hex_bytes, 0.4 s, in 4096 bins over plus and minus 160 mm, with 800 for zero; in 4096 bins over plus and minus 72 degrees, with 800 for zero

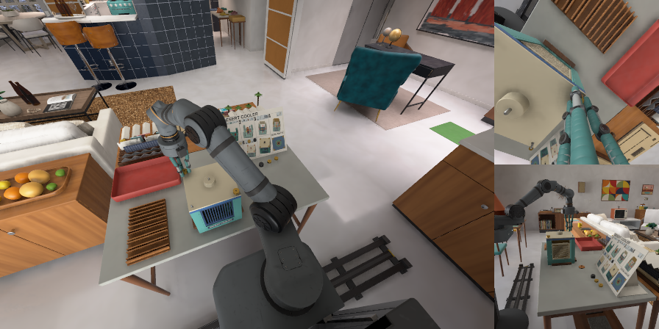R -290 631 533, 0 100 0, -97 0 -24, 25. Base. Camera 874, 0 74 67, 100 0 0

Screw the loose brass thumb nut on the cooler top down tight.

80580081C7FB807951FF0800800800
